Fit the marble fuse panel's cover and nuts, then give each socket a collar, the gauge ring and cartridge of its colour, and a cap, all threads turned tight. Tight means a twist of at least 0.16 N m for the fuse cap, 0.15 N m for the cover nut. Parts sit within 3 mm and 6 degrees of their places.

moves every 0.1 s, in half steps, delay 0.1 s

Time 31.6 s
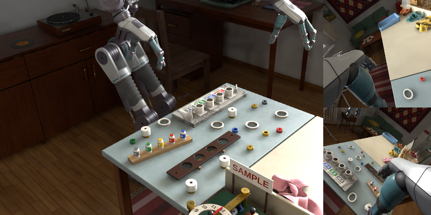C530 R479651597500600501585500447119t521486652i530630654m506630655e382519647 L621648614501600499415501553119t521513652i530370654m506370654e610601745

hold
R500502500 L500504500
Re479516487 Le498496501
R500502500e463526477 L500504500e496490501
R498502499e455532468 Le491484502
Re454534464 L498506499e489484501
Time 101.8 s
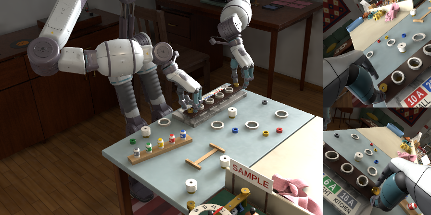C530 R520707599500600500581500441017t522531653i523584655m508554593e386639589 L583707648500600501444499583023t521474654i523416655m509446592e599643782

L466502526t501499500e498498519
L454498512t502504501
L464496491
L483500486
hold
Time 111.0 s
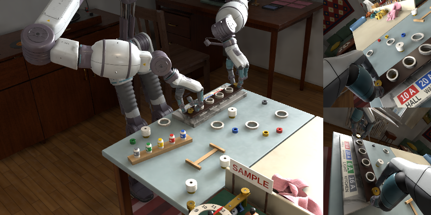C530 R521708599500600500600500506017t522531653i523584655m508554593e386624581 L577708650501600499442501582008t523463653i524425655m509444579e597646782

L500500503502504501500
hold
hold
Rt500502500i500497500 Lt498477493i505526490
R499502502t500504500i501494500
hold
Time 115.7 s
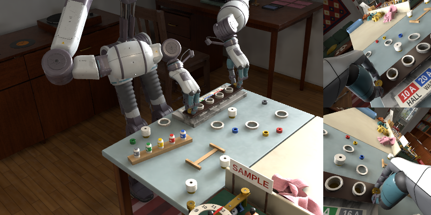C530 R521708599501600500544499410008t519538653i524576655m509555578e395653595 L577708650501600499445501584008t522463653i527426655m509444579e598645784

hold
L499498502500514500500
L499498502500528500500
L500500500500532500500
L499498502499534502500
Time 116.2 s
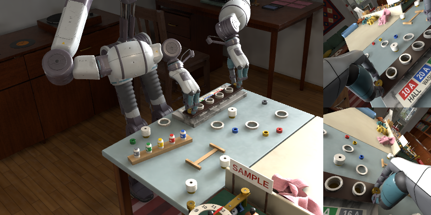C530 R521708599501600500544499410008t519538652i524576655m509555578e395654595 L577708650501600499456501590008t524463653i527425655m509444579e599643785

Rt510523492 L499498502499534502500
L497500500499532502500
L497498500499520502500
hold
hold
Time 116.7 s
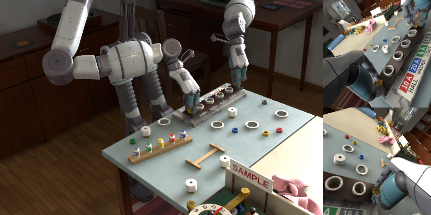C530 R521708599501600500544499410007t520538652i524577655m509555578e395653595 L578708650501600499478502598008t526463653i526425656m509444579e603636787

R500500503502514501500t511523493e517508501
R500500503502528501500
R500500503500534500500
R500500503500534500500
R497500503500534503500
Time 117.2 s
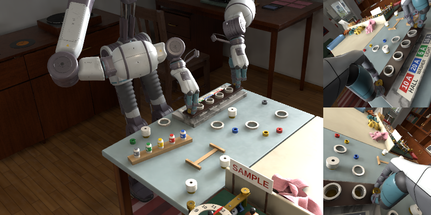C530 R521708599502600500527499404006t526540653i525576655m509555578e399657597 L578708650501600499478502598008t526463653i526425656m509444579e603636787

R496500502500532503500t502520493
R494502501499522502500
R493502502 Lt498477492
hold
Rt501520493
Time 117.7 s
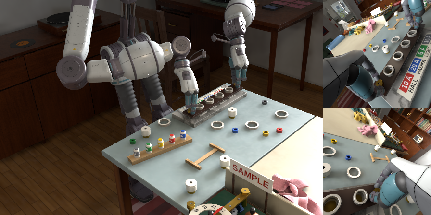C530 R522708599502600499509499400004t529541652i525576655m509555578e405663601 L578708650500600498478502598008t525463653i527425656m509444579e603636787

Rt496515495i503477491
Rt493511496
R499498502500500500500t492513496i503478492
hold
hold
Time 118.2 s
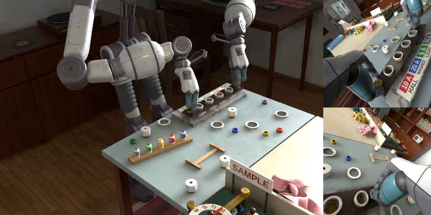C530 R522708599502600499509499400000t530548650i525568653m509555578e406663601 L577708650500600498478502598008t525463653i527425656m509444579e603636787

Rt494514495i503481492
hold
Rt494507498i503486495m500500501
Rt493505499i502488496
Rt493496501i501498499m500498504
Rt492484503i498512501m500498509
Rt491478503i497518501m500500508
Rt490475503m500500507
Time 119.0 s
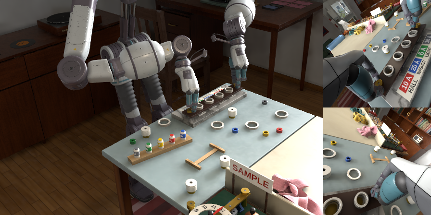C530 R522707599502600499508499400000t530552650i525569654m509554582e406663601 L577708650500600498478502598008t524463653i527425656m509444579e603636787

R493506502t490478503
Rt495491501m499500503
Rt499500500m499500503
R499494502t502505499
R496482502502500501500m500500503
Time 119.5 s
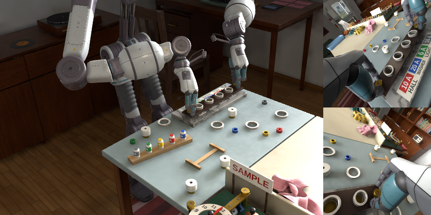C530 R521708599502600499509499400023t519526653i522585655m508554590e406663601 L577708650501600498478502598008t524462653i527424656m509444579e603636787

R493472502
R496468502t501502500m500501501
R499474502499494502500
R500484500499482502500
R499496502500472500500
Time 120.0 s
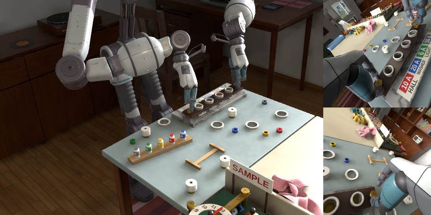C530 R521701599501600500510500401018t522531653i522586655m508554593e406662600 L577708650501600498478502598008t524462653i527424656m509444579e603636787

R499500502500468500500e468468479
R499500502500468500500
R500500500501468498500
R499502502503468500500
R499500502500468500500
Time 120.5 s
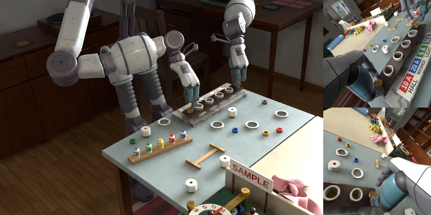C530 R521701599500600499537499407018t522532653i522586655m508554593e398654595 L577708650501600498478502598008t524462653i527424656m509444579e602636787

R500498500501466498500
R500500500501466498500
R498498499501468498500
R499500502501468498500e474464484
R499500502500468500500
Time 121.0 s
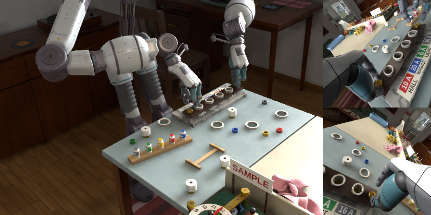C530 R521701599500600500564500423018t522532653i522586655m508554593e391647592 L577708650501600498478502598008t524462653i527424656m509444579e602636787

R499500502500468500500
R498498499501474498500
R498498499501486498500
Lt500479493
hold
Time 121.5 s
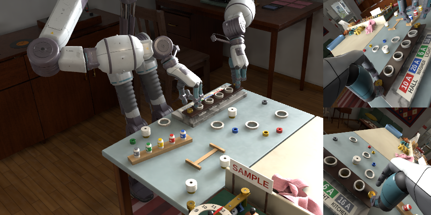C530 R520701599500600499580500440018t522532653i522586655m508554593e386639589 L577708650501600498478502598008t524462653i527424656m509444579e603636787

hold
Rt500499501i500501501
Rt499492502i500511502m500502507
Rt499477503i502522502m499510533
Rt500463500i505535499m498541556
Rt501463497i508533497m499567552
Rt501475496i508523496m502565528
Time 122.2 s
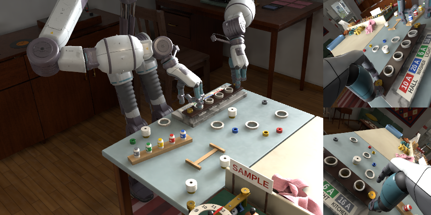C530 R520701599500600500580500440054t521511656i524608657m507563626e386639589 L577708650501600498478502598008t524462653i527424656m509444579e603636787

Ri507510498m502536506
Rm502516500
hold
Rt500507501i500497501m500496500
Rt500511502i500492501m500490500
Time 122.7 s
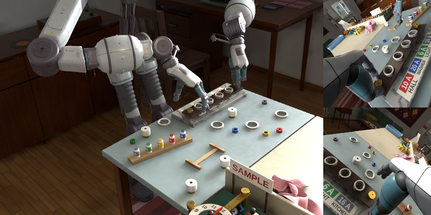C530 R520701599500600500580500440119t522486652i534630654m509629655e386639589 L577708650501600498478502598008t524462653i527424656m509444579e603636787

Rt500513501i500489501m500489500
Rt500512500i500489500m500490500
Rt500510500i500490500m500490500
Rt499510500i500490500m500489500
Rt499510500i500489500m500489500
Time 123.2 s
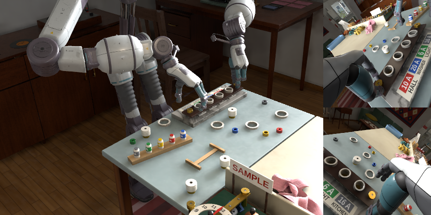C530 R520701599500600500580500440091t522504653i533615655m509614655e386639589 L577708650501600498478502598008t524462653i527424656m509444579e603636787

Rt500511500i500490500m500489500
Rt500510500i500490500m500489500
Rt500509500i500490500m500489500
Rt500509500i500489500m500489500
Rt500509500i500489500m500489500
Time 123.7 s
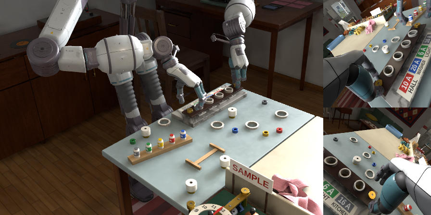C530 R520701599500600500580500440060t521518653i533599655m509597655e386639589 L577708650501600498478502598008t524462653i527424656m509444579e603636787

Rt500509500i500488500m500494500
Rt500508500i500494500m500494500
Rt500503500i500495500
Rt500499500m500499500
Rt500503499i500497499m500498499
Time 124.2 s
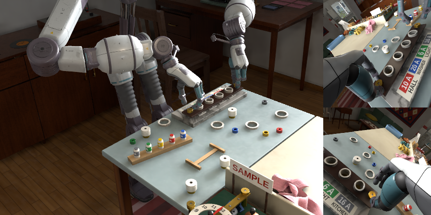C530 R520701599500600500580500440035t521530654i533586655m509585655e386639589 L577708650501600498478502598008t524462653i527424656m509444579e603636787

Rt500502500i500500499m500499500
R499500502500494500500m500499500
R497500503500484500500i500501500
R495500503500476500500
R495500503502472501500
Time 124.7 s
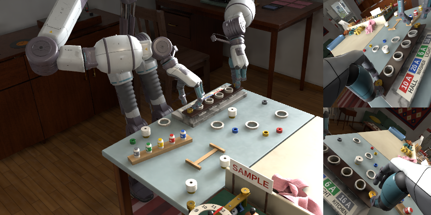C530 R520701599500600500585500447033t521531653i533584654m509584655e385638588 L577708650501600498478502598008t524462653i527424656m509444579e603636787

R496502502502476501500
R499510502
R499520502
R499522502 Lt500479494i502528489
R499522502
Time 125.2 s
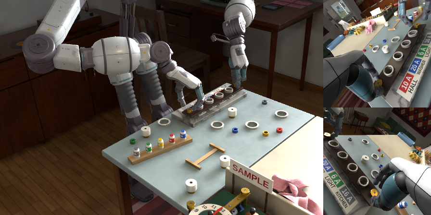C530 R520704600499600500591501458033t521531653i533584654m509584655e383635587 L577708650501600498478502598008t524462653i527424656m509444579e603636787

R500522500
R500518500
hold
hold
hold
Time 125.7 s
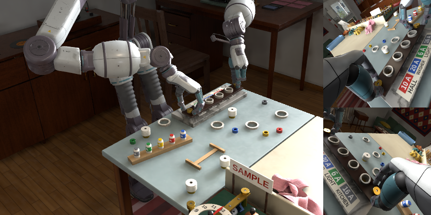C530 R520708600500600500591500458033t521531653i533584654m509584655e383637588 L577708650500600498479502598008t523463653i524425655m509444579e603636787

hold
hold
hold
R500500503
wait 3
Rt500504500i500499501m500497500
R500500500t500506500i500497501m500495500
Ri500496500m500495500
Rt500505500i500493500m500495500
Rt500505500i500493500m500495500
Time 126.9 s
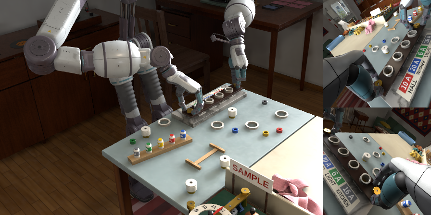C530 R520708600500600500591500458024t521536654i533582655m509580655e383637588 L577708650500600498479502598008t523463653i524425655m509444579e603636787

Rt500502500m500495500
Rt500500499i500493500m500500499 Lt500479494i505528489
Rt500507498i500496498m500497498
Rt501517495i499493497m500493497
Rt502524493i498491496m499490496
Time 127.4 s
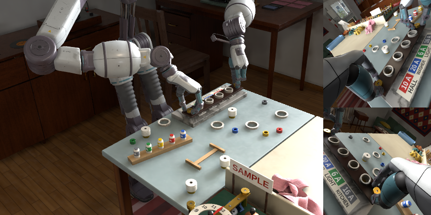C530 R520708600500600500591500458018t521538653i534575655m509577654e383637588 L577708650500600498479502598008t523462653i526424656m509444579e603636787

Rt502519494i498492497m499492497
R500500500500502500500t502518495
R500500500500518500500t502517495e505510504
R500500500500536500500t502518494i499491497m500491496
R500500500500544500500t502517495i499492498m500491497
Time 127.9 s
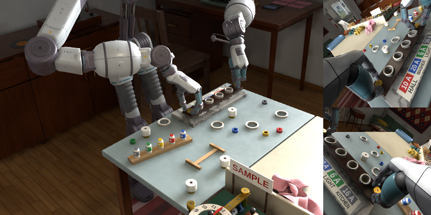C530 R520708600500600501587501450016t521540653i534575654m508577654e384638589 L577708650500600498478502598008t523462653i526424656m509444579e603636787

R500500500498544499500t503518495
R500500500497544500500t504519494i498492497m500489496
R500500500499546502500t505521493i498491497m500488495
R502500501499546502500t506523492i497490496m499488495e537540517
R502498501499544502500
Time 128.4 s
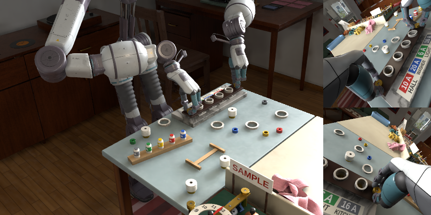C530 R520708600500600501559501419013t518541652i534573654m509576654e389650594 L577708650500600498478502598008t523462653i526424656m509444579e603636787

R499498502499532502500t508523493
R497500500499522502500t509523493i498491497
R497500500499516502500
R499498502500494500500t511523492m500487494 L499500502
hold
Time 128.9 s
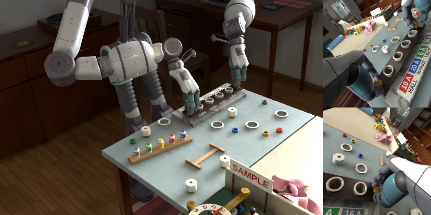C530 R520708600500600500540500408013t517542652i534573654m508577655e396656598 L577708650500600498478502598008t523462653i526424656m509444579e602636787

hold
hold
R500500500500500500500
R500500500500506500500
R500498500500518500500
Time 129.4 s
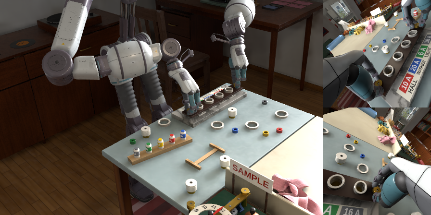C530 R520708600501600501545500410013t519542652i534574654m508576654e394655597 L577708650500600498479502598008t523463653i526425656m509444579e602636787

R500500500500528500500t510522492i497489496
R500500500500532500500
R500500500500532500500e533526514
R499500502499532502500
R499500502499526502500t512523492m499486494
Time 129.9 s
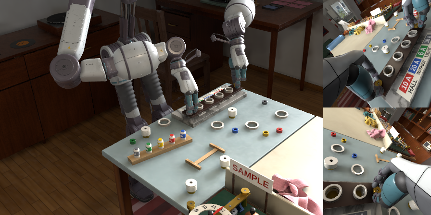C530 R520708600501600501521500402013t518541652i534573654m509577655e400661601 L577708650500600498478502598008t523462653i526424656m509444579e602636787

R500500500500500500500 L500500500
hold
Rt503520493m500484493
Rt498519493
hold
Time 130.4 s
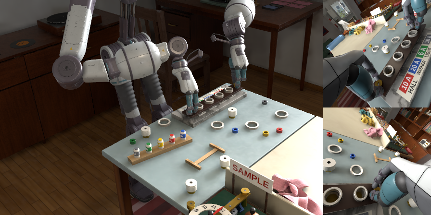C530 R521708600501600500519500402010t529544652i533571653m508577654e402662601 L577708649500600499478502598008t523463653i526425656m509444579e602637787

R500500500
Rt497519493i498492497
hold
Rt496519493 Lt501479493
hold
R500500500t495519494
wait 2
Rt494520493i499494498
Rt496513496i499496499m500490496
Rt499503499i500499500m500497499
Rt500499500i500501500m500501500
hold
Rt500499500i500501500m500501500
Ri500501500
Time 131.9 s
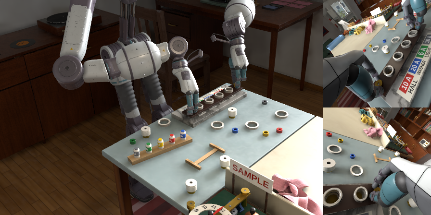C530 R521708600501600501519500402014t528541653i533572654m508579655e402663602 L577708649500600498478502598008t523463653i526425656m509444579e603637787

Rt500497500i500504500m500504500 Lt502478493
Rt497491500i500511500m500508500
Rt494489500i500513500m500509500
Rt493489500i500509501m501508500
Rt493492500i500503501m501504500
Ri500502501m501501500
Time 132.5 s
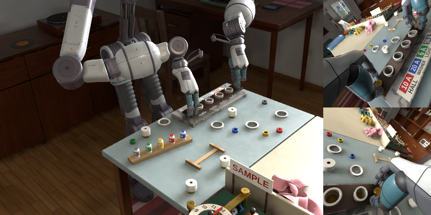C530 R521708600501600501519500402036t522530653i533585654m509589654e402663601 L577708649500600498478502598008t523463653i526425656m509444579e603637787

Rt499501500i500499500m500495500
Rt502507500m500498500
Rt503514498i500495499m499496499
hold
R500498500t501510498i500495499m500496499
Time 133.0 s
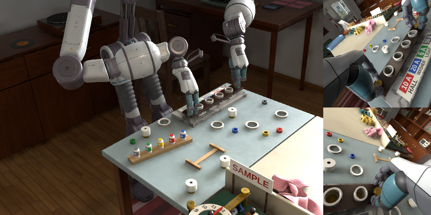C530 R521708600501600501519500402027t521536652i533583654m509585654e402663601 L577708649500600498478502598008t523463653i526425656m509444579e603637787

R496488502t500493502i500502501m500499501
R496478502t499490502
R497474500m500501501
R500476500t500496500
R500476500t501500500
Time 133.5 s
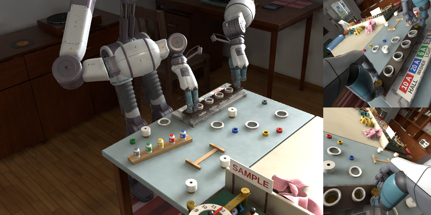C530 R520704600501600501519500402033t521531653i533584655m509584655e402662601 L577708649501600498478502598008t523463653i526425656m509444579e603637787

R500480500500496500500t500501500
R500488500500484500500t500501500
R500496500500472500500
R498500499500468500500e468466479
R497500500500466500500
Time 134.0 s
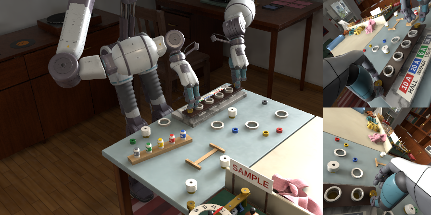C530 R520701600501600501532500405032t521531653i533584655m509584655e400659599 L577708649500600498478502598008t523463653i526425656m509444579e603637787

R500500500500466500500
R500500500500466500500 Lt503478493i503528488
R500500500500466500500
R500500500500466500500
R498500499501468498500 L500498500t506478493i489522489
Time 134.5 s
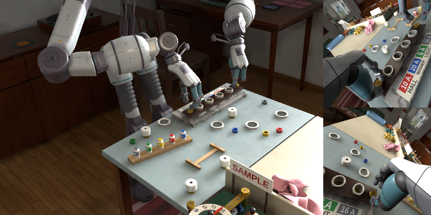C530 R520701600500600500560500420032t521531653i533584655m509584655e392650594 L577708650500600499479501598002t520462653i540434653m509444579e602636787

R500500500501468498500e475462483 Lt509478493i489521489
R500500500500466500500
R500500500500470500500 Lt511478493
R501500498503484500500 Lt500480493i499518492
hold
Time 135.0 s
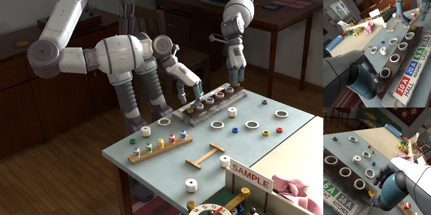C530 R520701600500600499580500440032t521531653i533584655m509584655e386642590 L575708648500600498479502598000t531452650i527437651m509444579e602637786

Lt494487495i502514494
hold
hold
hold
R504502501 Lt492506503i498490503m500502514
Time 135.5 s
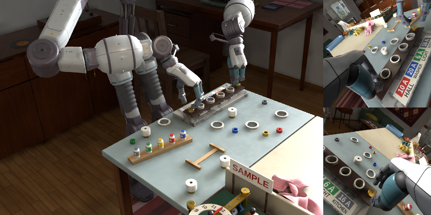C530 R520701600500600501580500441032t521531653i533584655m509584655e386641590 L576707649500600498479502598000t529451650i526436652m509444579e602637786

Lt492503503
hold
Lt492502502
Lt493501501
Lt493501501
Lt493500501
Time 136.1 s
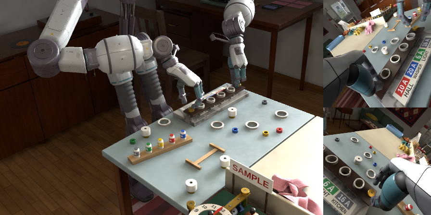C530 R520701600500600501580500441032t521531653i533584655m509584655e386641590 L576707649500600498479502598000t528448652i524426655m509446593e603636786

hold
Lt494502500i500503499
Lt495493497i502513496m500500497
Lt497484493i504521492m500501496
R501500498500498500500 Lt498481492i504522491
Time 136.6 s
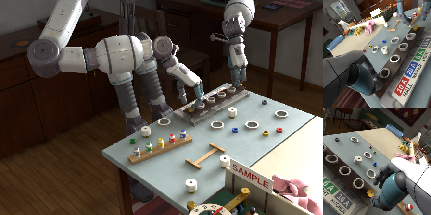C530 R520701600500600501580500441032t521531653i533584655m509584655e386641590 L576707649500600498479502598000t527446652i525430654m509446591e603636787

R502500501499490502500 Lt498482492m500500496
R503500505499480502500 Lm500500496
R502500507500476500500 Lt495506502i499495501m500499505
R503502505498476499500 Lt495504502i500496501
R502510504500484500500 Lt496497499i501506498m500499504
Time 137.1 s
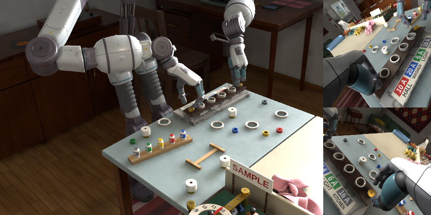C530 R521701601500600500588500453032t521531653i533584655m509584655e385639589 L576707649500600498479502598000t526446652i524429654m509446589e603636787

R502518501 Lt497487495i503517494m500500497
R500522500 Lt499482491i504523491
R500522500 Lm500500496
R500522500 Lm500500496
R500520500 Lm500500496
